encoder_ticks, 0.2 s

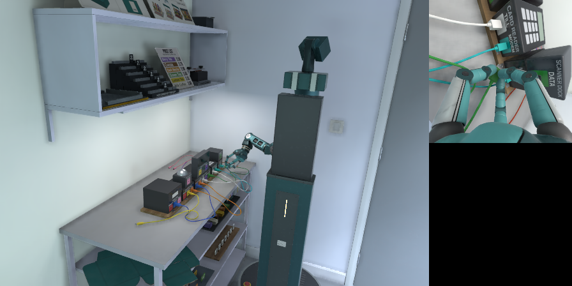R joints -57 22 75 42 -109 0, 200 473 905, -28 71 -65, 69 62 38, 8, tips 0 -17 153, 3 2 147, -13 8 152. Torso joints 755. Base. Camera -1652 -197 1671, 88 37 -30, 39 -92 4
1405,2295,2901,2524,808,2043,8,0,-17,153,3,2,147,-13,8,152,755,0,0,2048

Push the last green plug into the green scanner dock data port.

1394,2254,3023,2544,817,2184,0,0,-9,149,4,2,147,-3,2,147,755,0,0,2048
